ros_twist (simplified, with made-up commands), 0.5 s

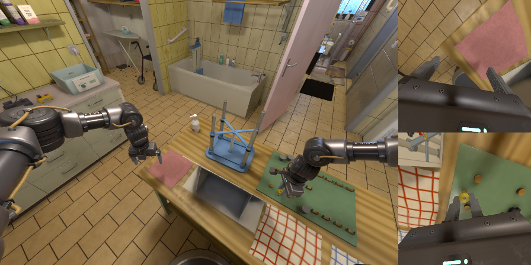R 410 -405 49, 1 -1 -100, 99 -15 1, 23. L 563 227 108, 0 0 -100, 0 -100 0, 110. Base. Camera 132 -4 729, 71 -3 -71, -5 -100 0

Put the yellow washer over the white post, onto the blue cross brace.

right_twist: {linear: {x: 0.019, y: 0.004, z: 0.053}, angular: {x: 0.00, y: 0.00, z: 0.00}}
right_gripper: {position: 0.000}
left_twist: {linear: {x: 0.000, y: 0.000, z: 0.000}, angular: {x: 0.00, y: 0.00, z: 0.00}}
left_gripper: {position: 0.110}
cmd_vel: {linear: {x: 0.000, y: 0.000}, angular: {z: 0.000}}
